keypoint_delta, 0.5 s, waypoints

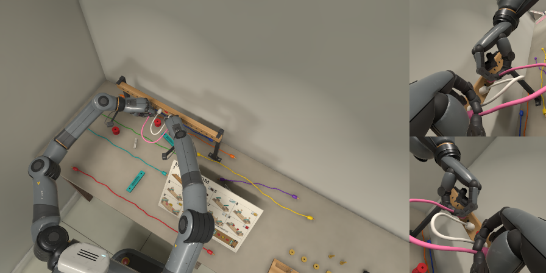R -71 1197 657, -13 85 52, -35 -52 78, 0, tips 17 37 108, 24 50 108, 6 45 63, -14 43 56. L -158 1197 705, 50 86 13, -86 51 -5, 0, tips 17 -38 107, 24 -51 108, 6 -45 63, -14 -43 56. Base. Camera 1465, 6 89 45, 100 -7 0

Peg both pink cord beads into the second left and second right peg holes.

R504507510498502494500502495t502514493i499488491m500500501r500500500 L506506510492504493500501496t501494497i500505497m500500501r500500500 B500500500
